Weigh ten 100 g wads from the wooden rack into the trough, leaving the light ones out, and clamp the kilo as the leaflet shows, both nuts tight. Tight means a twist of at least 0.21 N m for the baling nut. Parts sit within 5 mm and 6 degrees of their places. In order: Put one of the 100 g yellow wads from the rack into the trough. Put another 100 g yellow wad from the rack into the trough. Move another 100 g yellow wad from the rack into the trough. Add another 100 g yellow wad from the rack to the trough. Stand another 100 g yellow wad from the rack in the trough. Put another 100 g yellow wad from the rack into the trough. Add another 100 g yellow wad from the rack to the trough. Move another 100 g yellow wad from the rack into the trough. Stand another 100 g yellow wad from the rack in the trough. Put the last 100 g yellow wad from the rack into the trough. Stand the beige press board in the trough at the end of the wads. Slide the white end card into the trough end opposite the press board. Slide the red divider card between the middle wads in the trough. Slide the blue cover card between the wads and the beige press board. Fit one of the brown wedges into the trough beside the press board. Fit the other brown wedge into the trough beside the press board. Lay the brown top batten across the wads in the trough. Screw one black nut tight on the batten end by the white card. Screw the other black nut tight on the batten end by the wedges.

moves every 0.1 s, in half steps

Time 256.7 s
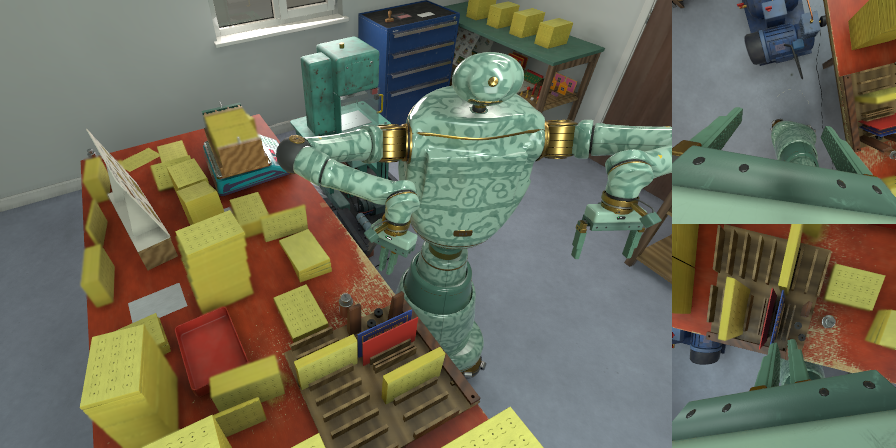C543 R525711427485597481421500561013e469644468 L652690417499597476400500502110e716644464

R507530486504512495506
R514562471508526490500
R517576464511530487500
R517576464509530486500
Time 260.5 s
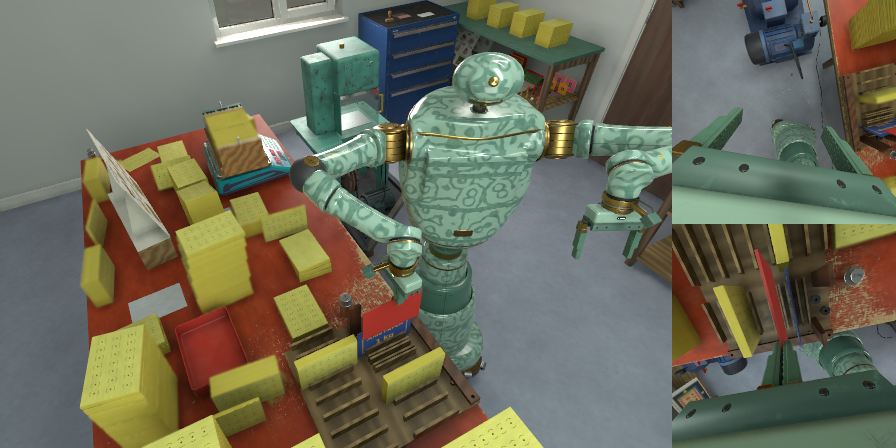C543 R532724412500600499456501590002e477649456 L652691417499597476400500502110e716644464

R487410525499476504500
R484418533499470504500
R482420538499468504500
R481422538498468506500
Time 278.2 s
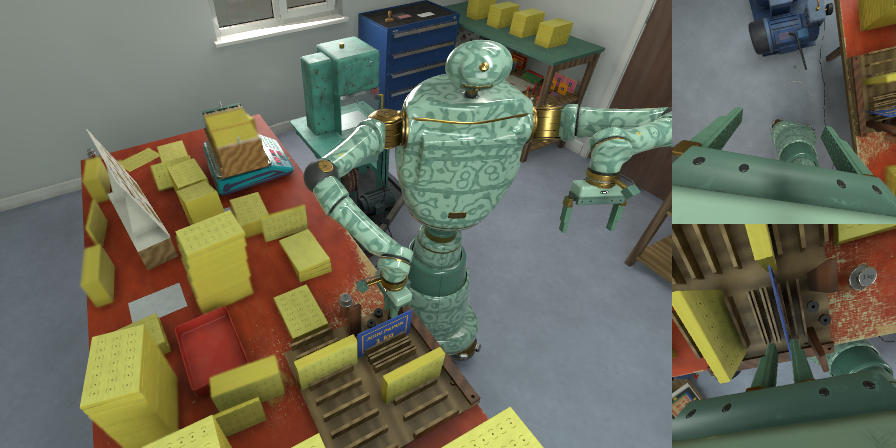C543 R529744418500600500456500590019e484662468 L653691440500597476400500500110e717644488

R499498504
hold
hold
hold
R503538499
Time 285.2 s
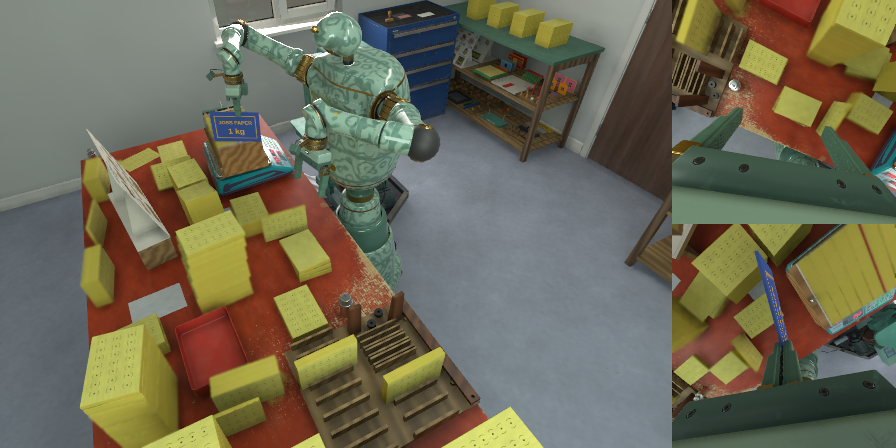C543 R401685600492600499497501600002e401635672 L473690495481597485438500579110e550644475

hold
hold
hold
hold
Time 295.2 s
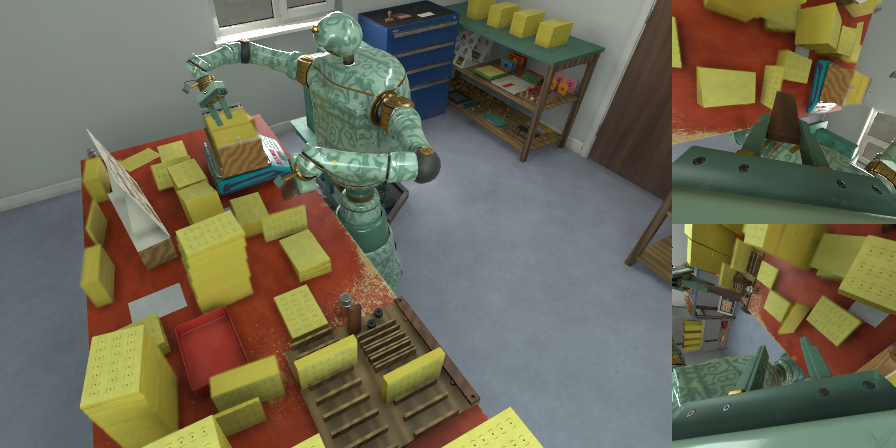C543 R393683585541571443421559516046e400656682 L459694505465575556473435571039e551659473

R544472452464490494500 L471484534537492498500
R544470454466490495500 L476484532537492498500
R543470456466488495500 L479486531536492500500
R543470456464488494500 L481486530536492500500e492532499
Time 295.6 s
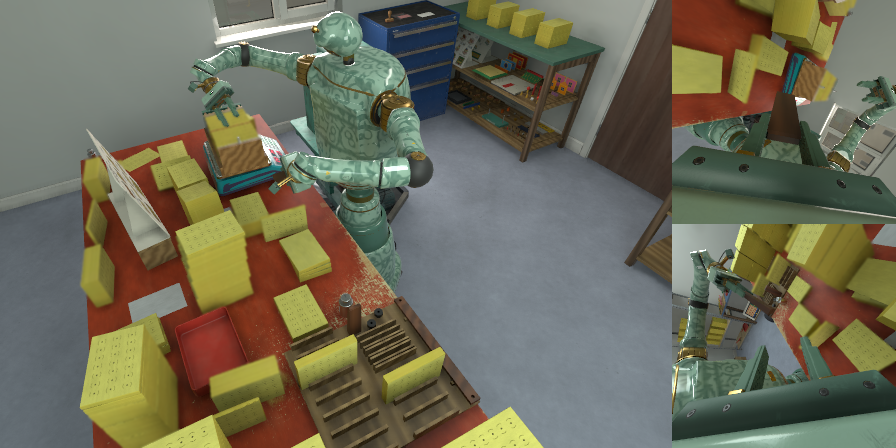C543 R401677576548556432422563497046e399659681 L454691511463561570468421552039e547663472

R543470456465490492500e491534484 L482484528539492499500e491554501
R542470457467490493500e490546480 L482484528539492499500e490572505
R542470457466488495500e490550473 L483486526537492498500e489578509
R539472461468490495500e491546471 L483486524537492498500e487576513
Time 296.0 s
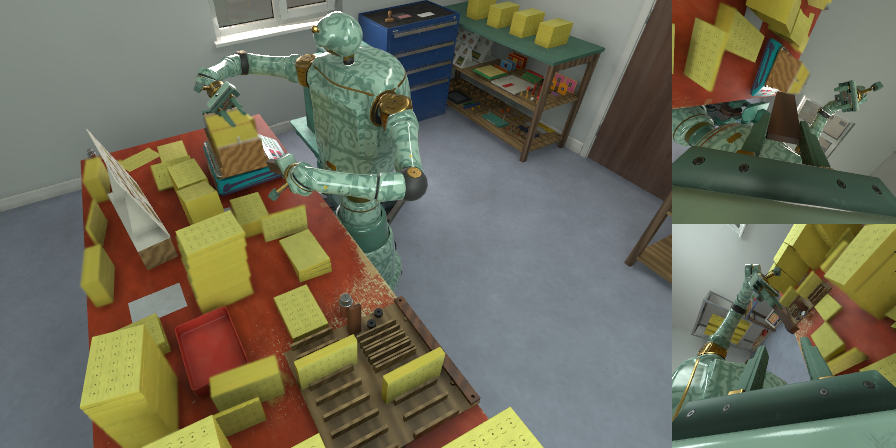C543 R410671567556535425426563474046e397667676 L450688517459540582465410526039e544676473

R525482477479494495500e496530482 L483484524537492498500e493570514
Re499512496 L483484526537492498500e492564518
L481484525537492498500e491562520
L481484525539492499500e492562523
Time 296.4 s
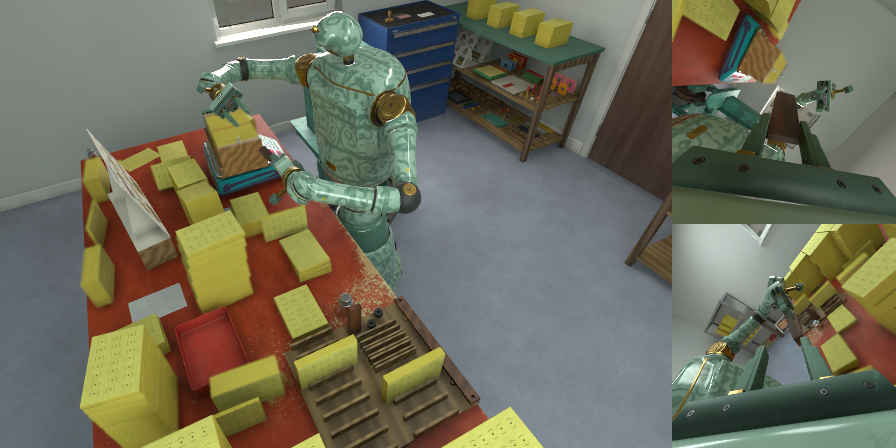C543 R414668563560524424429560464046e396671674 L445684523454515587462408496039e542690477

L481484523537492498500e491564526
L481484523537492498500e491566533
R502498501 L483484524536492500500e489570538
L483484524536492500500e488572547
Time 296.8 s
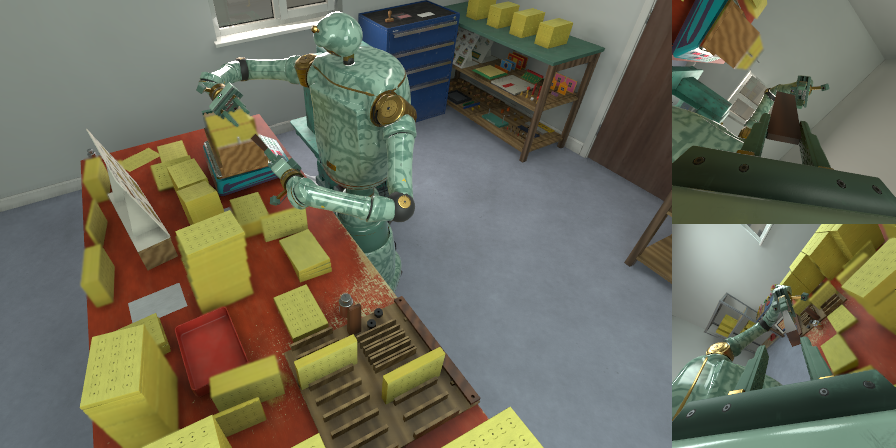C543 R414668563560524424429561464046e396671674 L441681528449492585462413468039e540705484

L482486521537492498500e486572552
L483486519535492497500e485566554
L490490511522494499500
L496496505508498501500
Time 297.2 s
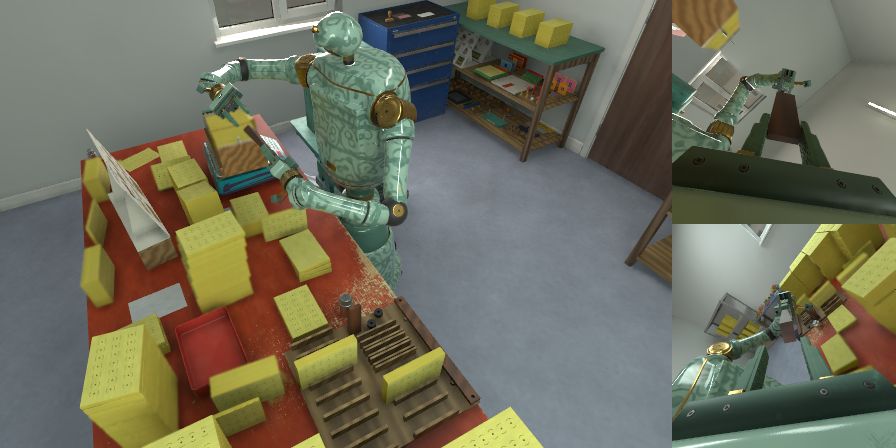C543 R414668563560524424429561464046e396671674 L438678532444474578462424447039e537717493

hold
L502500501
R504502495
R518510472e492514474
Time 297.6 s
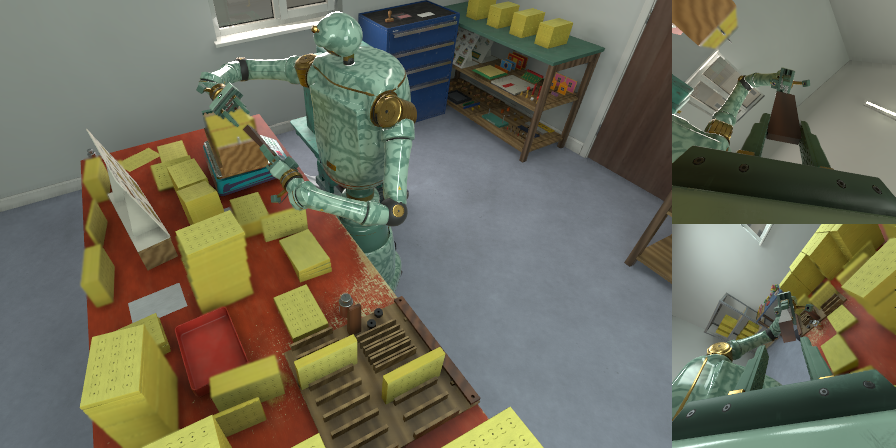C543 R415668562560524424429561464046e396671673 L438678532444473578463424447039e537717494

R532518450499500502500e488532454
R532518450e491534452
R524512462500502500500e494520468
R520508473e496510475
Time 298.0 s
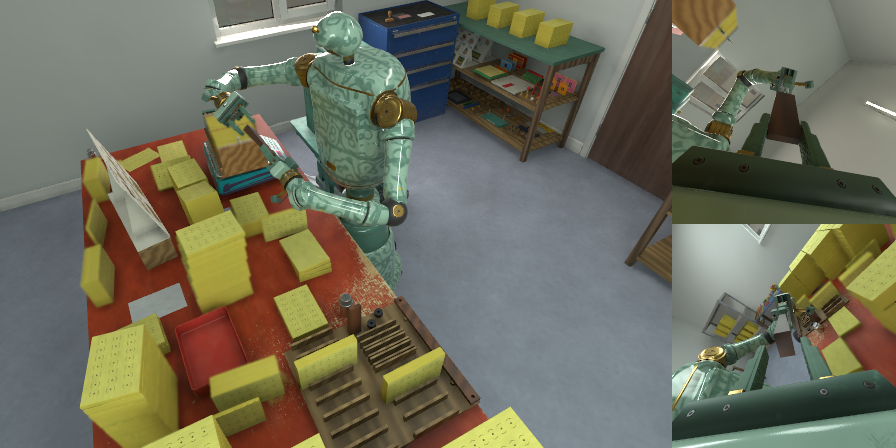C543 R420672552560524423429560464046e394676664 L438678531444473578463424447039e537717494

R517508481
R510504489
hold
hold
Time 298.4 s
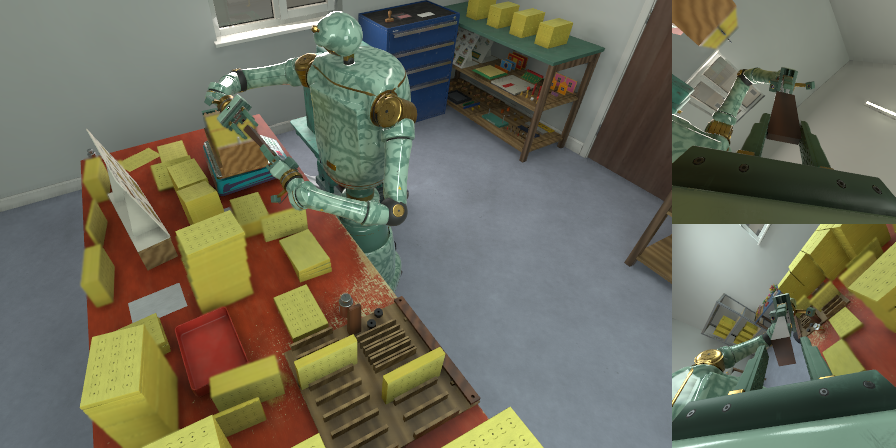C543 R423673549559524423429560464046e393677662 L438678532444473578463424447039e537717494

R500500500499500502460
R500500500500500500460
R502498501500500500472
hold
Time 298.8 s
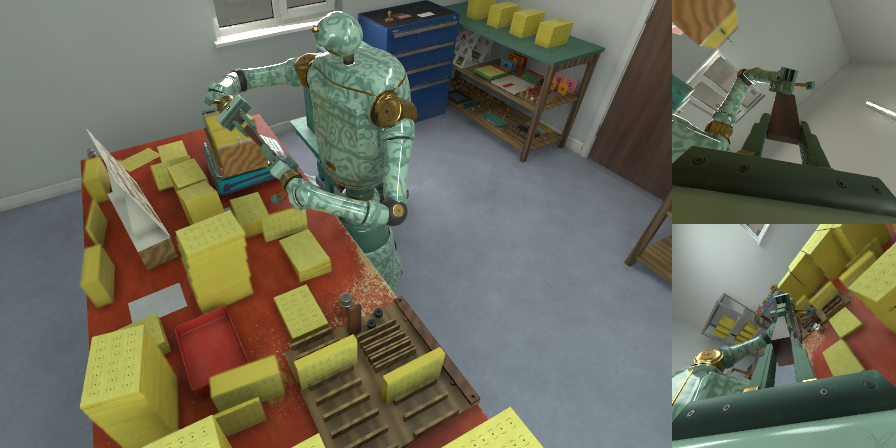C543 R423673549559525423429560464022e393677662 L438678532444473578463424447039e537717494

hold
hold
R500500500
hold
hold
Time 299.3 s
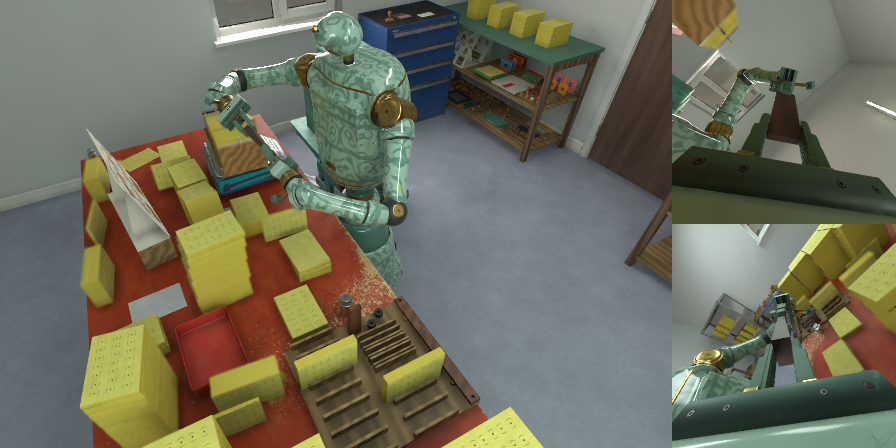C543 R423673549559525423429560464022e393677662 L438678532444473578463424447039e537717494

hold
L502498501500500500519
hold
hold
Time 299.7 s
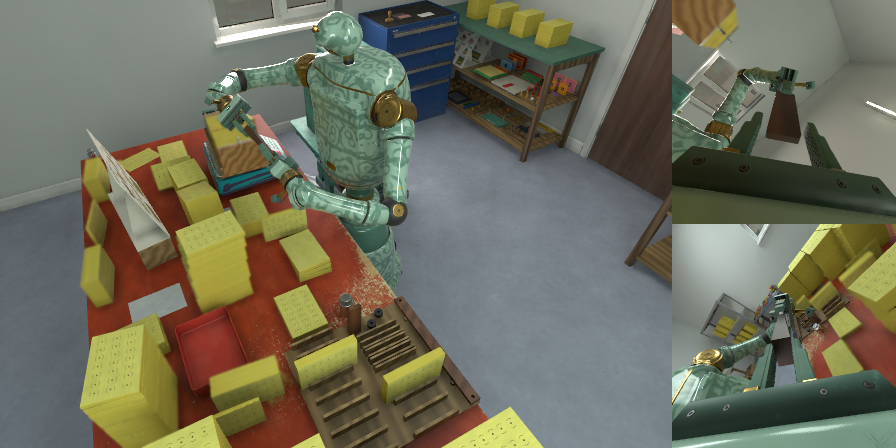C543 R423673549559525423428560464022e393677662 L438678532444473578463424447058e537717494

hold
L512506483e508510507
L536516451e524522517
R489492519 L544522439496498494500e533514509
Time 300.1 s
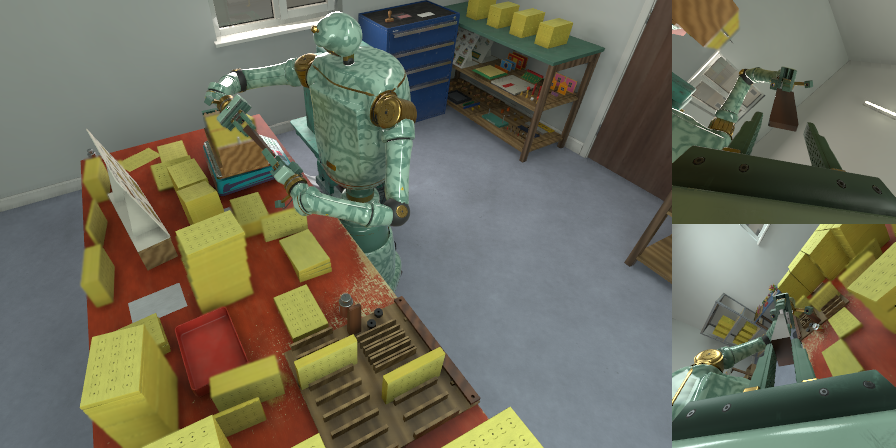C543 R422673549559525423428560464022e393678662 L441680527444473578463424447058e540719495

R465482551 L535520453487498483500e531490490
R448486571508502501500e515490556 L522516474479498474500e527468471
R444500570522506503500e513482549 L515514482474498470500e526454460
R449512561532510505500 L513516481474498470500
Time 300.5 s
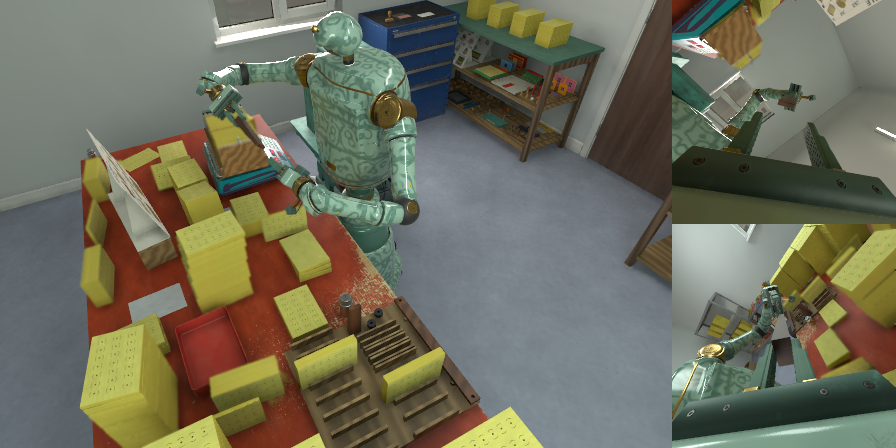C543 R411672564556534424426562473022e396675672 L447684519439497580449425458058e546714490

R452516553534512505500 L515514480474496470500
R452520553536512506500 L515514480474496470500
R451522555539512505500 L515514482476498473500
R451522557539514505500 L515514482476498473500
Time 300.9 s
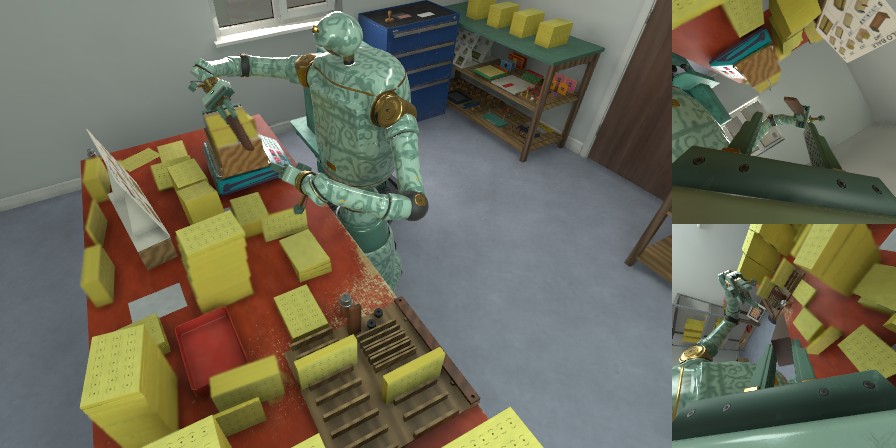C543 R401676575548555432423563497022e398668678 L450688515440525576434431470058e550702482

R451520555536514506500 L517512481474496470500
R453518558536512506500 L517512481474496470500
R453518562538512507500 L517512481476496471500
R451516568536512506500 L518512479476496471500
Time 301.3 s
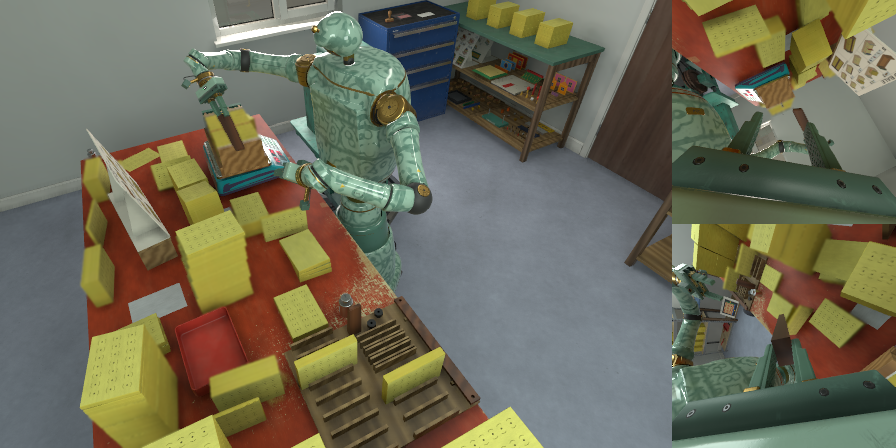C543 R391680588539574445421557521022e399664680 L453691510446551567420443480058e550691477

R451514574534514505500 L519512477474498470500
R453510581530516504500 L522512474474498470500
R454508586526518505500 L526514469474496470500
R453506592521520505500 L531516460476496473500
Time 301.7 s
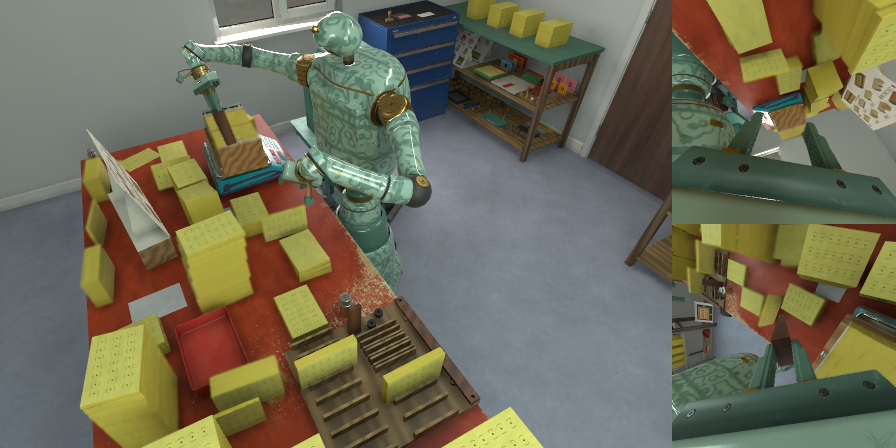C543 R381682606530585457423549541022e401661685 L458694504459573554410459487058e549682474

R455504599519520507500 L535518449478494473500
R456500603517520506500 L538520439481490476500
R455500605518520504500 L543522430482486479500
R455500605520520505500 L551526420483484481500
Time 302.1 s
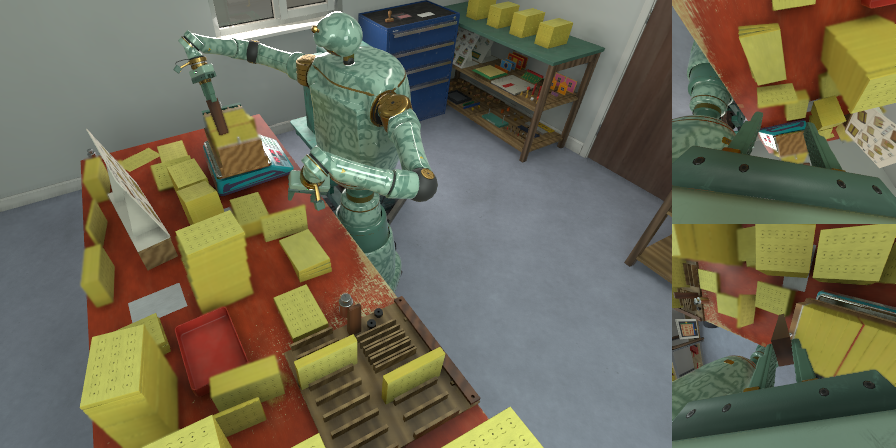C543 R371682628521591464429540558022e407660694 L467699490468586540405473484058e552676474

R455500607520520505500 L554528411483484481500e533490503
R455500607520520505500 L556530405484484480500e528492503
R455500607519520507500 L557530403484482480500e520494503
R455500607519520507500 L559528404481482481500
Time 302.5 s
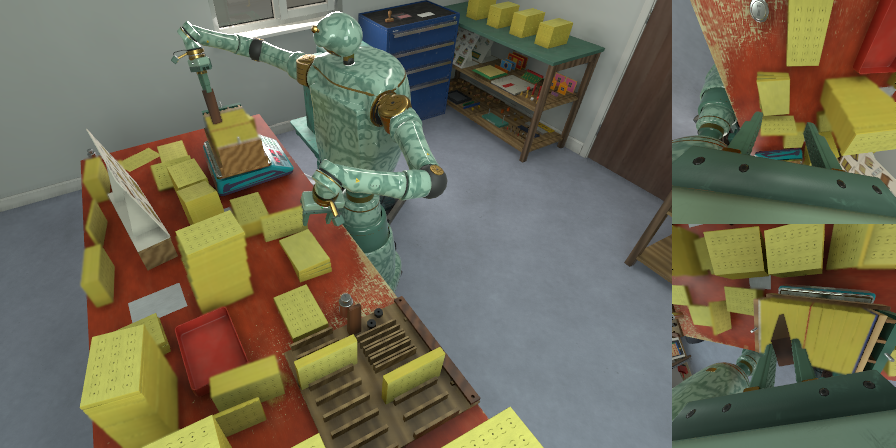C543 R361683651513596474437528573022e411660698 L479706469477594526405484474058e558674474

R456498608520520505500 L559528404481484481500
R456498610520522505500 L559528402483484481500
R455498607519522507500 L559530402483484481500
R455498607519520507500 L558530406481484481500
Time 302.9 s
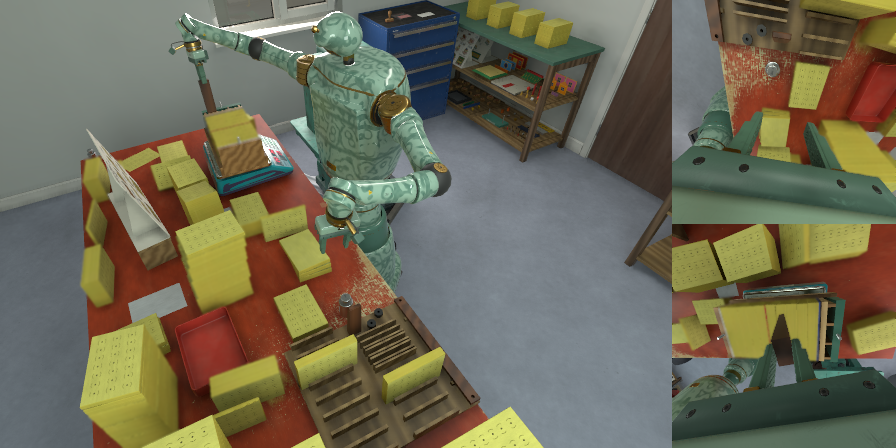C543 R352682674506599485449516584022e412660699 L491712448488599512407493464058e561673475

R456498610519520507500 L555530407482484479500
R460504598517518506500 L550536418485484482500
R468514576515516505500e493494489 L539544435487488487500
R481528548511510504500 L528554457490492492500
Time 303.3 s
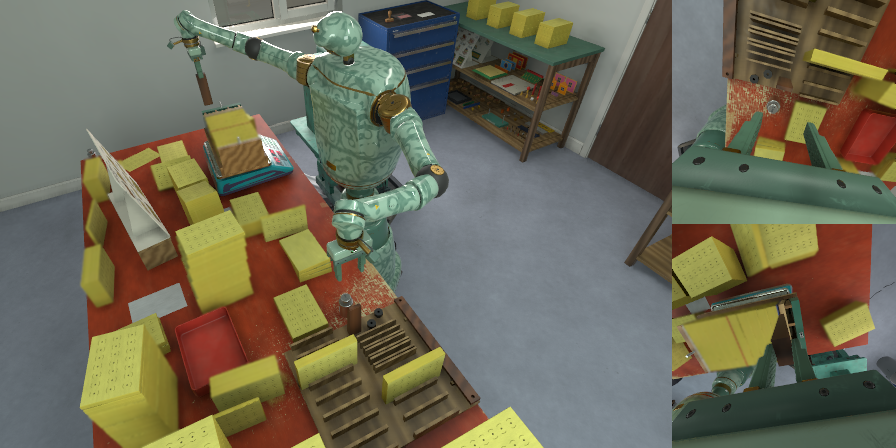C543 R344685692502600495460506591022e409658696 L501720432499600502411500455058e559674474

R492542523 L514562477
R497540508 L505570493
L499574497498502499500
R500502500 L498558499
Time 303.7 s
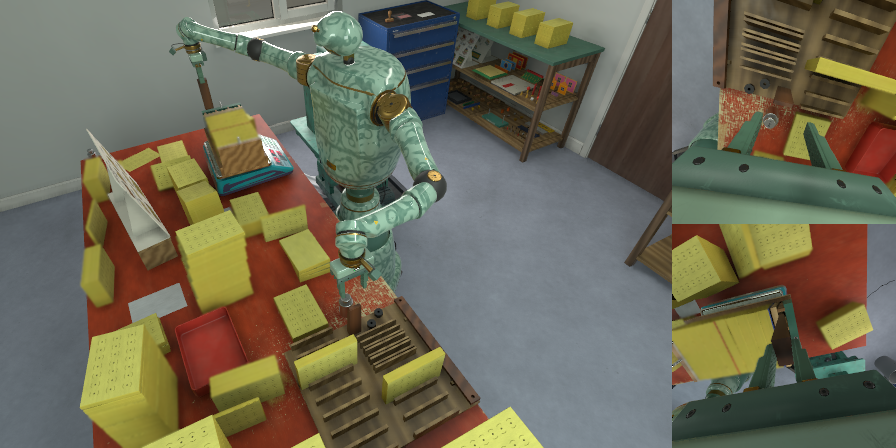C543 R343691694502600496460504592022e411660698 L502735430500600500411500455058e559679475

L500528500
hold
hold
hold
hold
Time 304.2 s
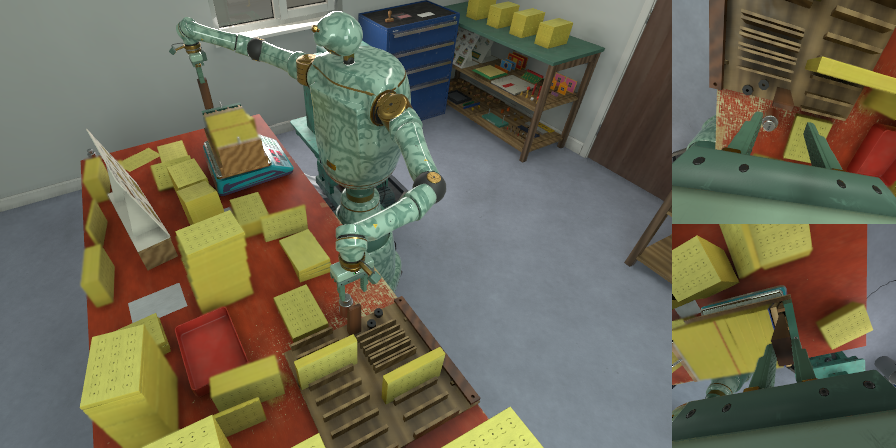C543 R343691694502600496460504592022e411660698 L502737430500600500411500455058e559681476

hold
L499500502
hold
hold
hold
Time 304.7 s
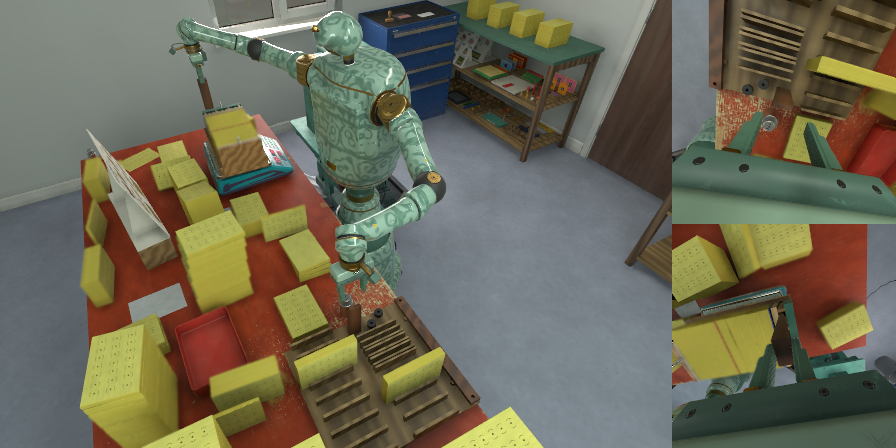C543 R343691694502600496460504592022e411660698 L502737430500600500411500455058e559681476

R501508498501500498500 L506540496
R501518498 L511578493500502500500
R501520498 L508580496
R502518501 L504562499500502500500
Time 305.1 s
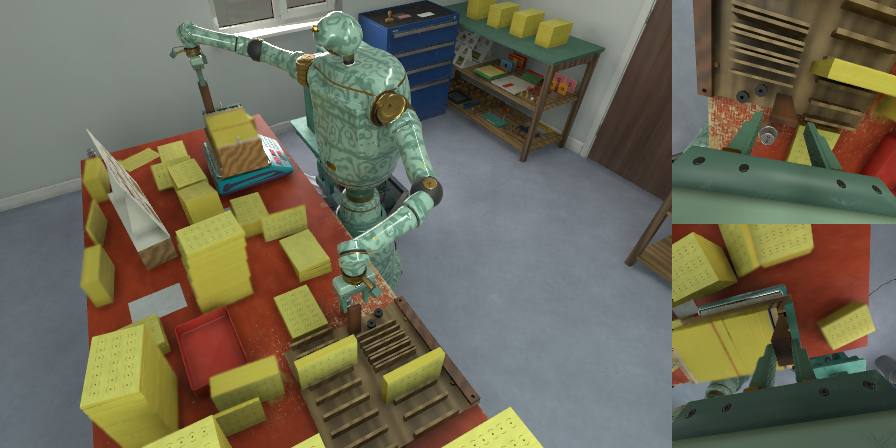C543 R343694694503600497460504592022e411661699 L503751429500600500410500456058e557685477

R502518501 L502552501
R502518501 L502548501500500500500
R500510500 L500530500
hold
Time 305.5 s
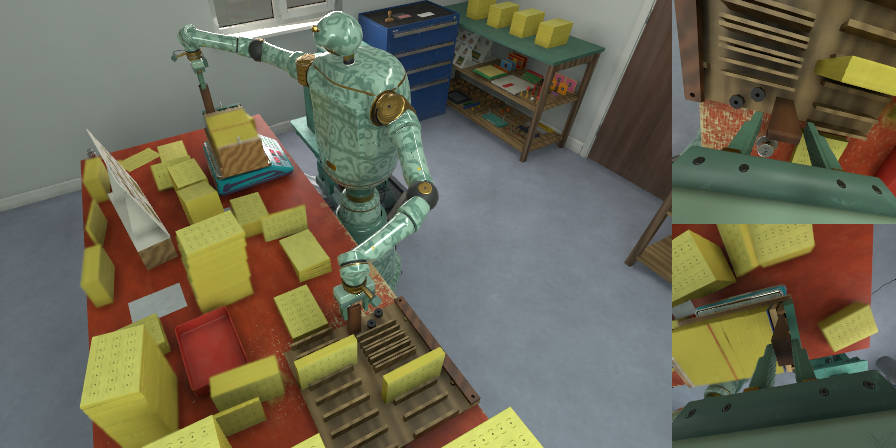C543 R343698694502600497460504592022e412661700 L503760429500600500410500456058e555689477

L502500501
L502500501500500500460
L500500500500500500460
L500498500500500500460
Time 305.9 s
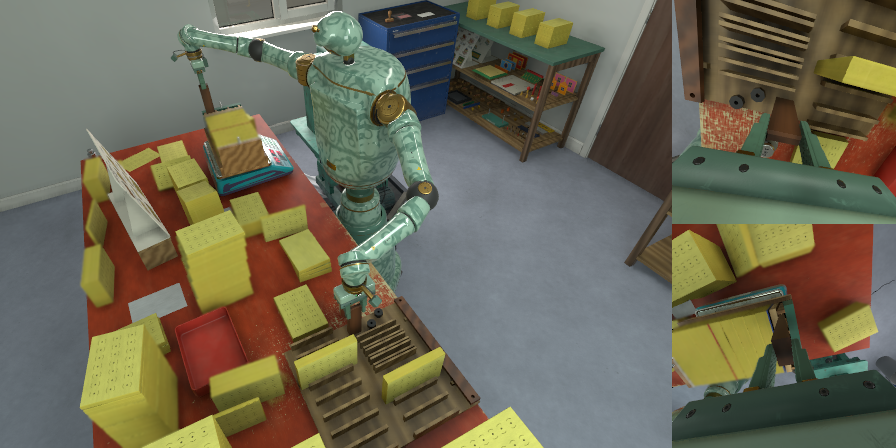C543 R343698694502600497460504592022e412661700 L503760429500600500410500456039e555689477

L500498500500500500490
L500498500500500500490
L500498500500500500490
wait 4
R503530499 L501464503
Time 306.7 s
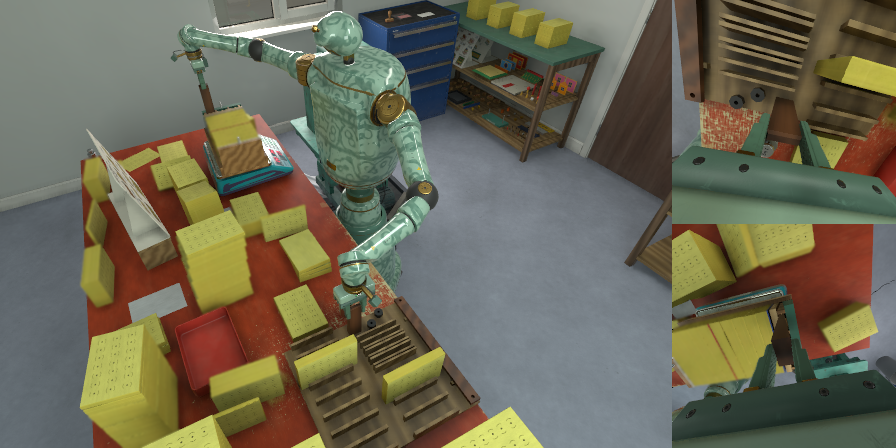C543 R343698694502600496460504592022e412661700 L503759429500600501410501456039e555689477

R503560497 L501428503
R504572499502500501500 L501406503
R504572499 L499400502
R503564499 L500394500
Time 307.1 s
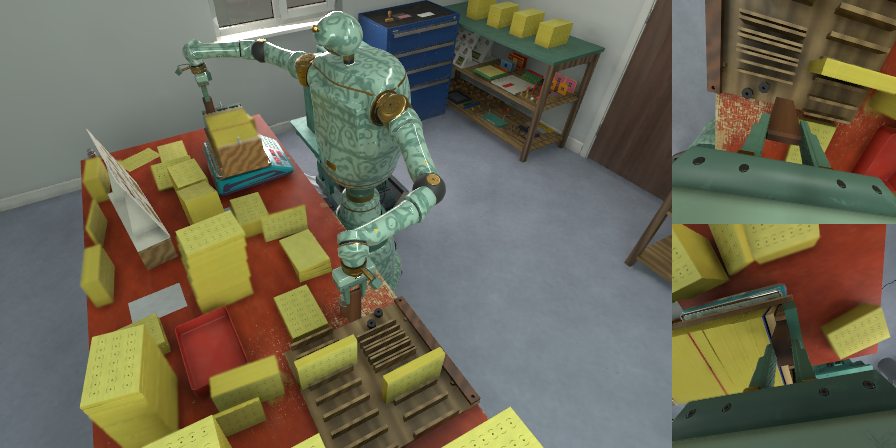C543 R344712693502600498460503592022e415663702 L503742429500600500410500456039e559682476

R503554497 L500390500
R503546497 L499392502
R503542497 L497398508499502502500
R503536497 L487418519501510504500
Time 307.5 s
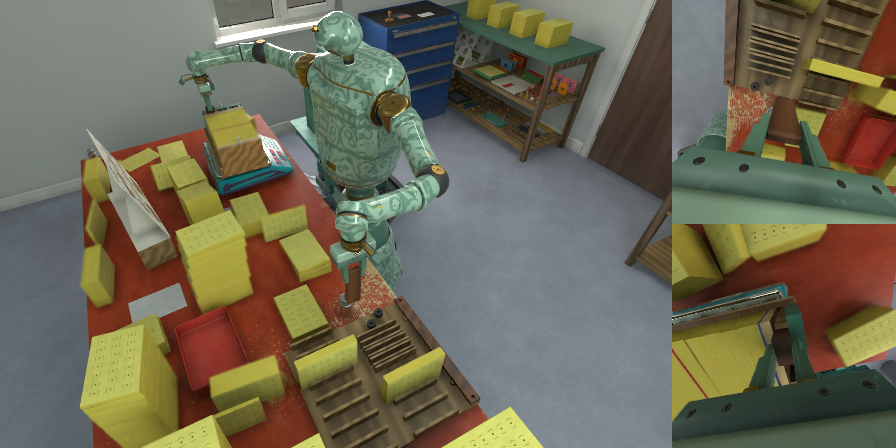C543 R344724692502600498460503592022e415664703 L502717430499600500409499458039e560674475

R503526499500500500510 L479440531503520510500
R503512499 L470462545504528514500
R502498501 L467478554503532516500
R500462500 L463484559502534518500
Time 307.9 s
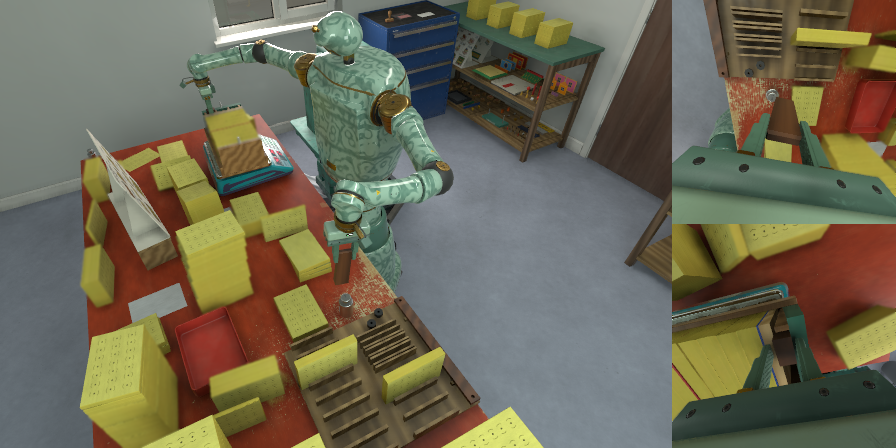C543 R345726692502600498460503592032e415664703 L496710440489599502403490478039e562672475

R501426498500502500514 L462486561502534518500
R507416486498502499500 L461486563504534518500
R514426471497500497500 L462486561505536516500
R524448443493500491500 L462484561503536516500
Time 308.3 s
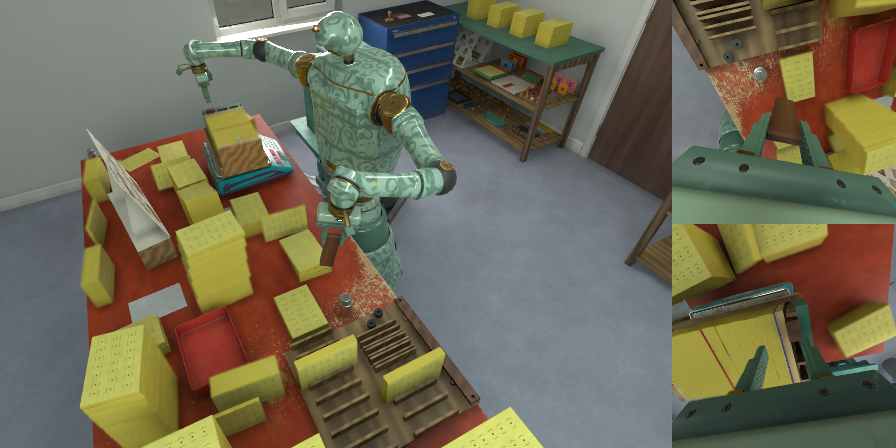C543 R347709688503600496461505592046e416663703 L488707454478597509403478503039e564672476

R536466415489502488500 L460484560502534518500
R543474401487504487500 L462484561504534518500
R547476396485504488500 L464486562504534518500e490516499
R547476394485502488500 L464484562502534518500
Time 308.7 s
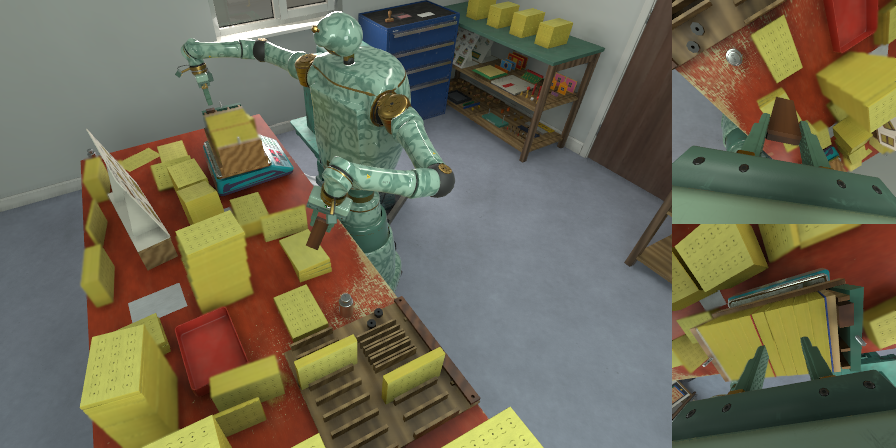C543 R355704666511598486464517592046e415662703 L479704467469593517410465527039e564674476

R547476396486502487500 L461484563503534516500
R545476395486502487500 L462484561503534516500
R545476393484502486500e481496481 L463486563502536518500
R547476394484502486500e480494478 L466486562504534518500e492504499
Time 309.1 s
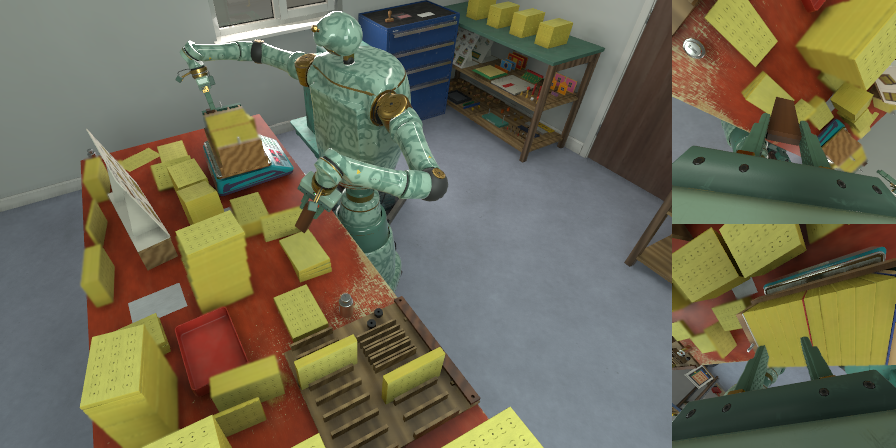C543 R365699644519595476467529590046e412663699 L471700481463589528425454548039e559677475

R547476396486502487500e477494475 L466484562504534518500e469520498
R545476395486504487500 L465484558503534516500
R543474394486504487500 L467486554503534516500
R545474395485502488500 L469484553502534518500
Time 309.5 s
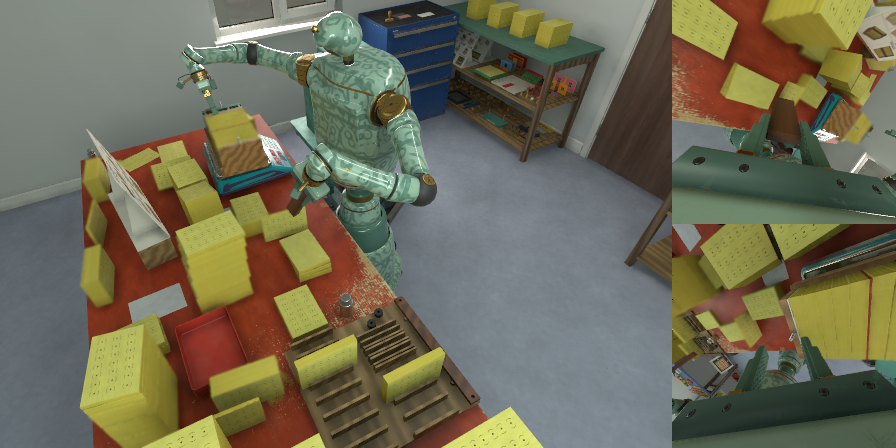C543 R373694624526591468472539588046e407662693 L465698492462584538443446562039e552681475

R548474398485502488500 L472486550502534518500
R547474400486502487500 L474486546503528522500
R545474406484502486500 L472486543504522527500
R548472411482504485500 L474486540505514529500
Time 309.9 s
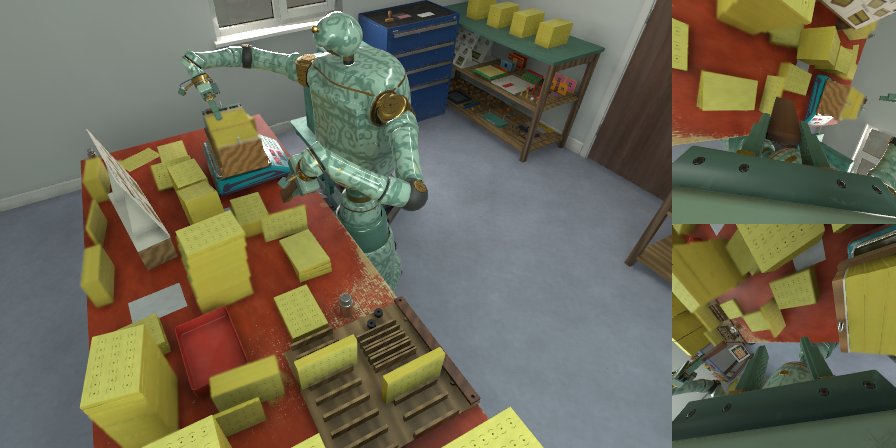C543 R384689600535583457478552583046e401662685 L458694503456575549470436571039e547686475

R550470418480504485500 L475486536506510532500e495544513
R549468426477502480500 L476486534505508534500e498550518
R547468432474502476500 L475486529505506534500
R547468438472502476500 L478486526505506534500
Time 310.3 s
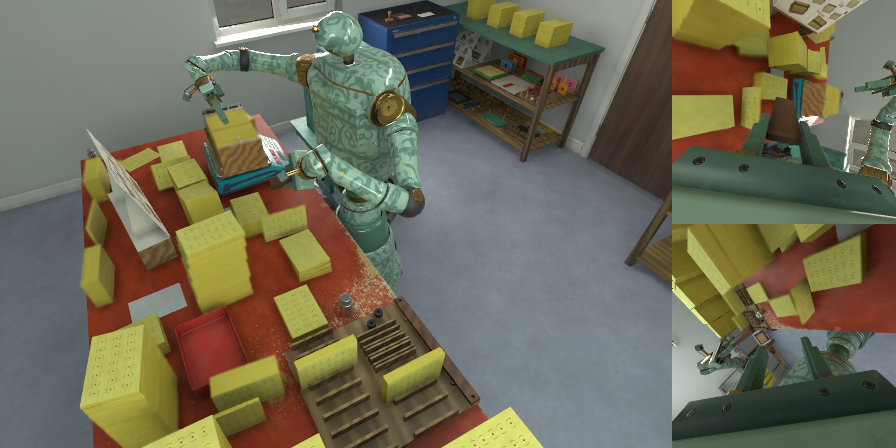C543 R394682584545569444488567573046e398663679 L452691510442561555491429569039e546695479

R549468443472502478500 L481486525505508535500
R549464445472502478500 L481486523505508535500
R547464444472502476500 L482486521505508534500
R547466444474502476500e495512490 L482486521505508534500
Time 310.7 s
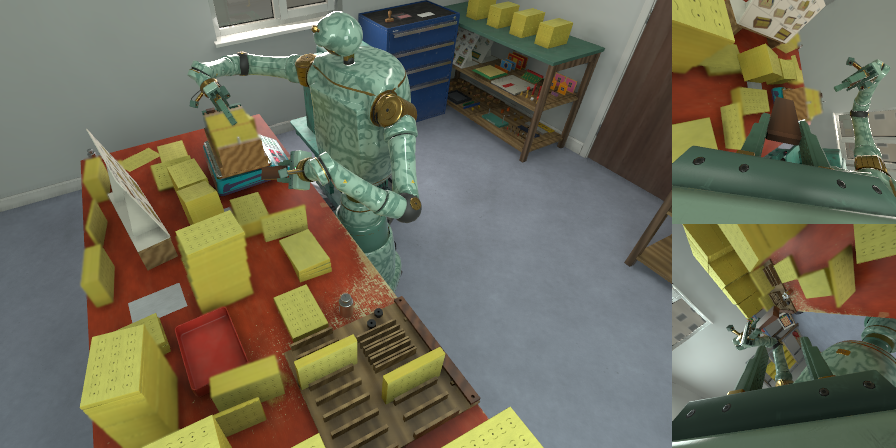C543 R402676574553551433500580560046e397666677 L449689514433545560511427567039e545705484

R546466446474502476500 L481486523505508534500
R545464448474502476500e494528481 L483486524505506534500
R544466452474502476500e495542477 L484486522505506534500
R528478469484502486500e498534482 L484486522505508534500
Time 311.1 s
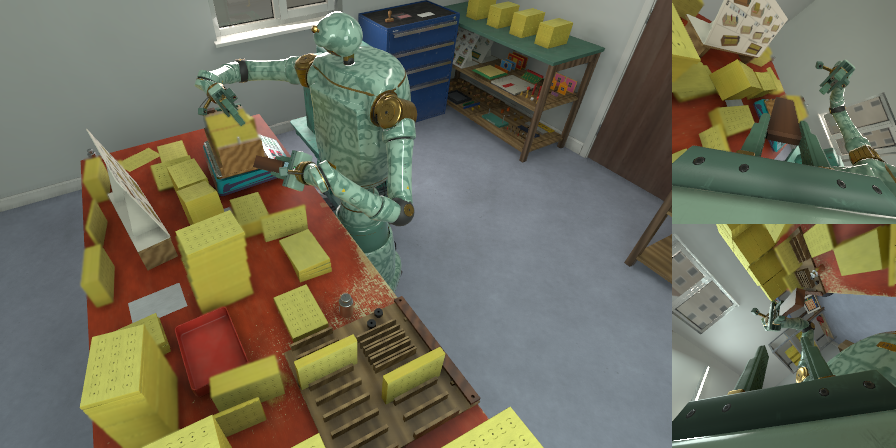C543 R413668562560527424516588544046e396671672 L445685519428522565535430562039e542716492

Re499516491 L484486522505508534500
L483486524505506534500
R502498501498500499500 L485486525505506534500
R502498501 L486484523505508534500
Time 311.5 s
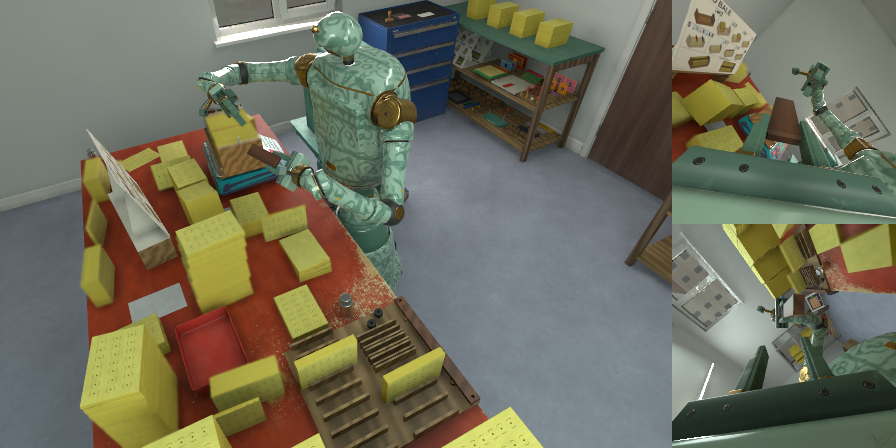C543 R413668561559525424517589542046e395674671 L441682524428501570555440557039e536725502

L486486523505508535500
L488486523505508535500
L488486523505508534500e462524555
L488486523505508534500
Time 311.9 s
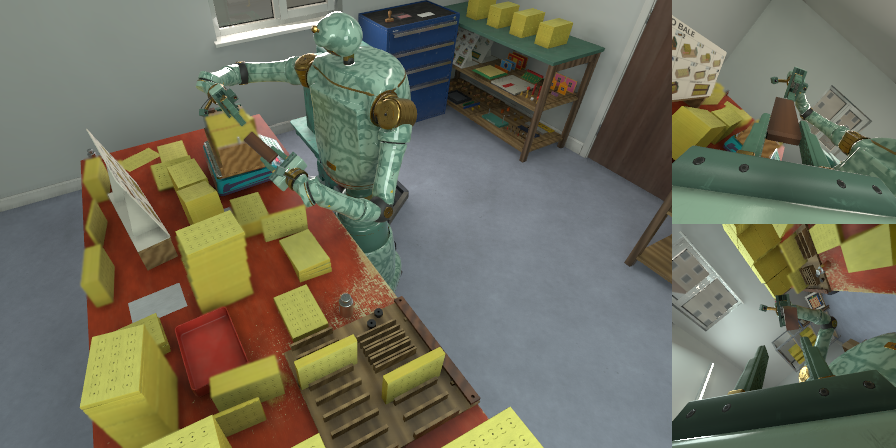C543 R413668561560525424517589542046e395674671 L438679529435480574573455551039e529731513

L488486521506506532500
L494492513504504518500
hold
L502498501
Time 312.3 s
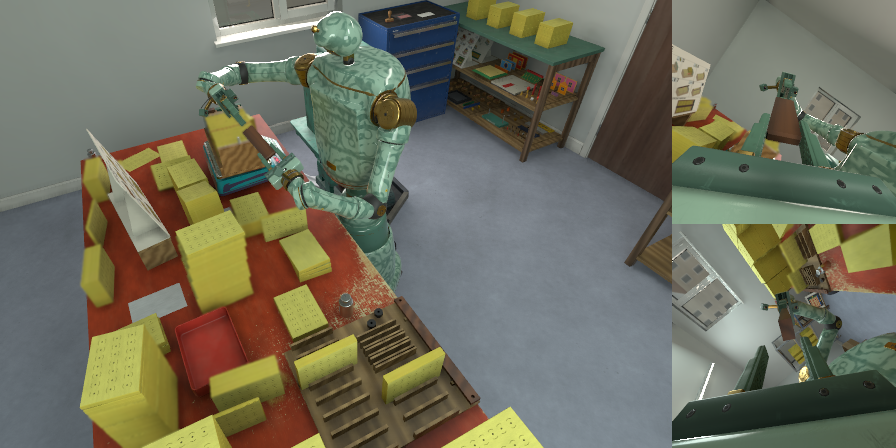C543 R413668561560525424517589542046e395674671 L437678531440471575579462548039e524733519

hold
hold
hold
R521514476e495518477
R538526452e491528459
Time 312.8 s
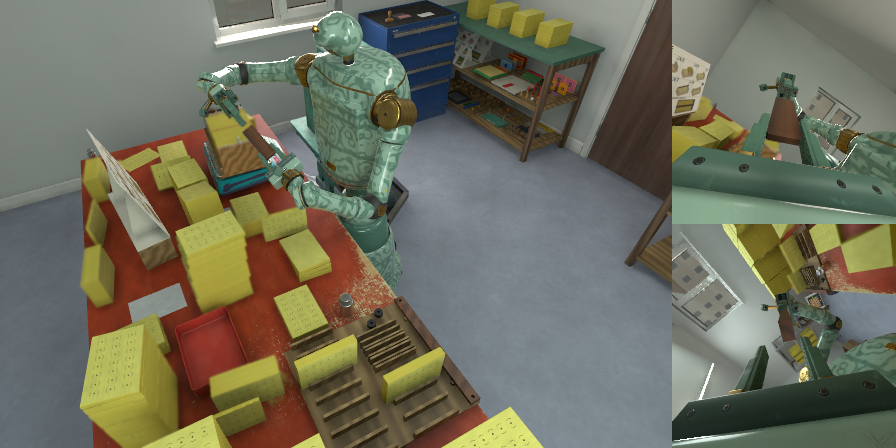C543 R413668561559525423517589542046e395675669 L437678531440471575579462548039e524733519

R537524449
R528514463500502500500
R521510476
R519508481
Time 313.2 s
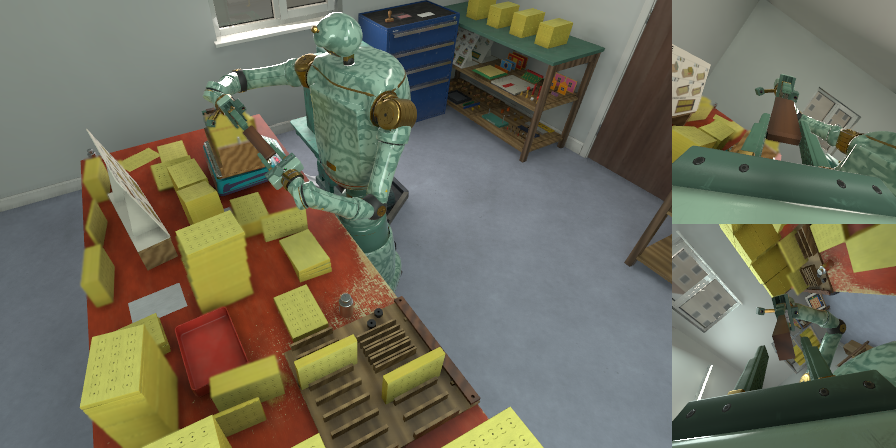C543 R421673550559525423517589542046e394678662 L437678531440471575579462548039e524733519

R513504487
hold
hold
R499498502500500500460
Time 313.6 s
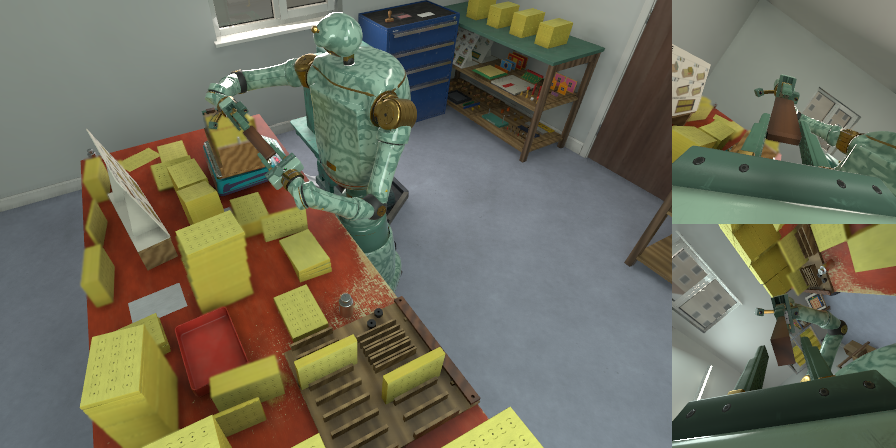C543 R423674549559525423517589542046e393679661 L437678531440471575579462548039e524733519

R500498500500500500460
R500500500500500500469
hold
hold
hold
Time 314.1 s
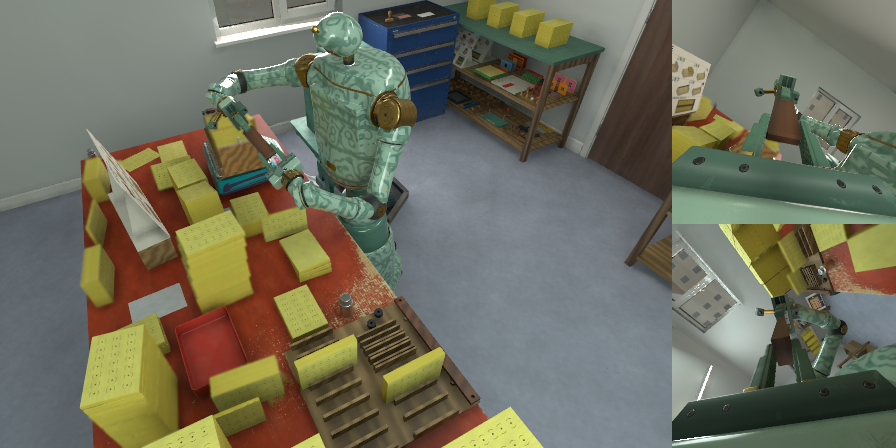C543 R422674549559525423517589542022e393679661 L437678531440471575579462549039e524733519

hold
hold
L502498501499500502519
hold
R502498501
